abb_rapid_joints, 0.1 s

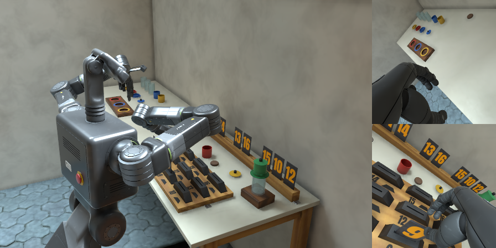R joints 102 -4 -95 109 -117 109 -52, 376 86 166, 10 -2 -99, 94 -31 10, 22, tips 15 28 124, 24 65 126, 6 65 126, -10 41 61, -22 40 55. L joints 105 80 -77 108 62 -105 72, 425 500 289, 0 0 -100, -57 -82 0, 49, tips 15 -15 125, 24 -79 126, 6 -78 125, -10 -40 66, -21 -39 60. Torso joints 268. Base. Camera -403 -976 850, 58 71 -40, 77 -64 -1
T_ROB_R: MoveAbsJ [101.8,-4.1,-95.3,109.3,-117.4,109.0,-52.1], vmax, fine, tool0;
T_ROB_R: g_MoveTo 22.0;
T_ROB_R: Set_thumb [15.1,28.3,124.4];
T_ROB_R: Set_index [23.8,65.2,125.9];
T_ROB_R: Set_middle [6.4,65.3,125.6];
T_ROB_R: Set_ring [-10.3,41.1,60.5];
T_ROB_R: Set_little [-21.8,39.6,54.8];
T_ROB_L: MoveAbsJ [105.2,79.9,-76.9,107.7,61.6,-105.1,72.3], vmax, fine, tool0;
T_ROB_L: g_MoveTo 48.5;
T_ROB_L: Set_thumb [15.0,-15.0,124.5];
T_ROB_L: Set_index [23.9,-78.8,125.7];
T_ROB_L: Set_middle [6.3,-78.2,125.2];
T_ROB_L: Set_ring [-10.0,-40.1,66.3];
T_ROB_L: Set_little [-21.1,-39.3,59.6];
Set_torso [268.1];
Set_base [0.0,0.0,0.0];

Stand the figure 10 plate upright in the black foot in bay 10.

T_ROB_R: MoveAbsJ [107.5,3.0,-97.3,110.2,-114.4,102.8,-56.8], vmax, fine, tool0;
T_ROB_R: g_MoveTo 22.6;
T_ROB_R: Set_thumb [15.1,28.2,124.4];
T_ROB_R: Set_index [23.8,65.7,125.8];
T_ROB_R: Set_middle [6.4,66.0,125.6];
T_ROB_R: Set_ring [-10.4,40.1,65.5];
T_ROB_R: Set_little [-20.9,39.6,58.8];
T_ROB_L: MoveAbsJ [105.7,79.7,-76.6,107.6,61.7,-105.7,72.1], vmax, fine, tool0;
T_ROB_L: Set_thumb [15.2,-14.5,124.5];
T_ROB_L: Set_index [23.9,-78.4,125.7];
T_ROB_L: Set_middle [6.2,-77.5,125.2];
T_ROB_L: Set_ring [-10.2,-40.4,65.6];
T_ROB_L: Set_little [-20.8,-39.3,59.6];
Set_torso [264.9];
Set_base [0.2,0.1,0.0];
